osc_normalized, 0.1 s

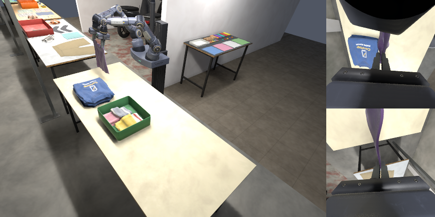R 591 -150 359, 20 -31 -93, 98 1 21, 3. L 591 66 361, 21 0 -98, -98 0 -21, 4. Base. Camera 1211 1706 1045, -51 -57 -64, -78 62 8

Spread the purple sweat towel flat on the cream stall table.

[0.013, 0.000, -0.013, 0.000, 0.000, 0.000, 0.95, 0.013, 0.000, -0.019, 0.000, 0.000, 0.000, 1.00, 0.000, 0.000, 0.000]
